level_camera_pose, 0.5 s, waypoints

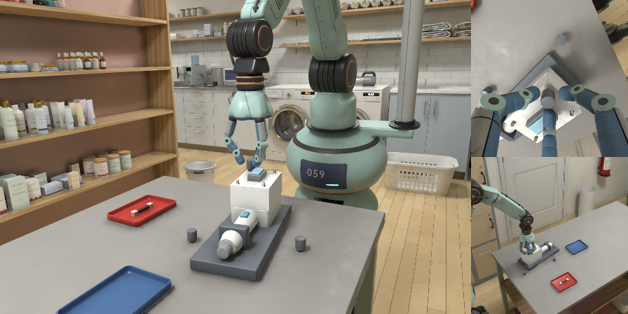R 29 208 769, 0 100 0, 100 0 -8, 29, tips 0 -22 147, 20 11 147, -19 11 147. Base. Camera 1145, -1 26 97, 100 3 0
R507552442500600500600500492029t500500500i500500500m500500500 B500500500

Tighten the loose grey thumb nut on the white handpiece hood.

R507553442500600500579500561018t500506499i496498499m504498500
